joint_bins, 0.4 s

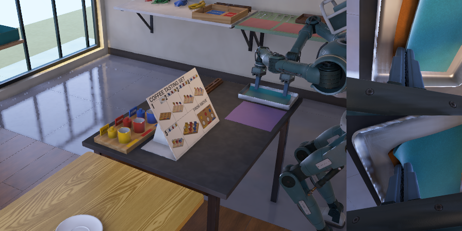R joints 102 40 -121 130 -97 55 -92, 319 -103 31, 0 20 -98, 0 98 20, 2. L joints 82 -22 -96 39 82 -93 61, 491 -108 31, 0 22 -98, 0 98 22, 2. Torso joints 290. Base. Camera -245 2008 1007, 47 -75 -47, -85 -53 0

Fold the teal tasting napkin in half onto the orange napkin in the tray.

127 128 127 128 127 128 128 12 127 127 128 126 128 128 127 11 128 128 128 128
